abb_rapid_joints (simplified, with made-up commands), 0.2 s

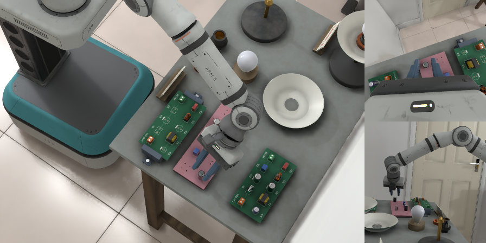R joints 13 57 67 -39 67 -65, 683 -280 862, -20 -55 -81, -94 33 0, 31. Torso joints 455. Camera 883 -785 2357, -19 37 -91, 87 50 2
MoveAbsJ [13.2,56.6,66.5,-39.2,67.2,-64.7], v10, fine, tool0;
g_MoveTo 30.7;
Set_torso [455.5];

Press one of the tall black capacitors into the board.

MoveAbsJ [13.2,57.7,66.5,-39.5,66.3,-64.0], v80, fine, tool0;
